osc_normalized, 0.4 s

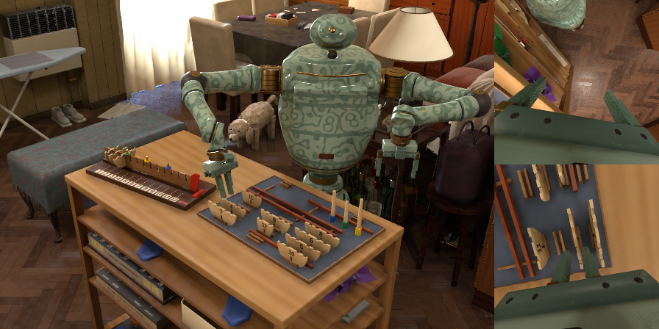R 548 -339 88, 19 22 -96, 76 -65 0, 22. L 372 234 95, 0 0 -100, 0 100 0, 110. Base. Camera 2096 -94 1016, -88 -10 -47, -11 99 -1

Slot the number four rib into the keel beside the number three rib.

[0.005, 0.001, -0.033, 0.000, 0.002, 0.008, 0.59, 0.000, 0.000, 0.000, 0.000, 0.000, 0.000, -1.00, 0.000, 0.000, 0.000]
